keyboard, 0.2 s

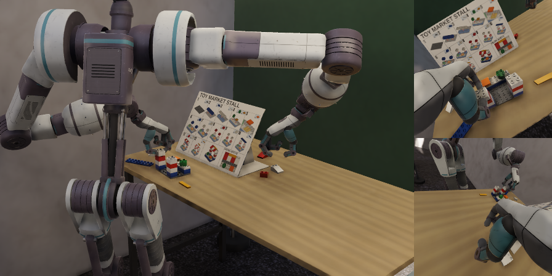R 275 704 1864, 0 99 -13, -98 2 17, 23, tips 24 28 133, 25 89 135, 9 54 93. L -198 752 2035, 7 99 -9, -82 0 -57, 13, tips 24 -34 133, 26 -80 135, 9 -55 78. Base. Camera 826, 0 32 95, 100 0 0

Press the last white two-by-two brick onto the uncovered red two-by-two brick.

L> f5 x13
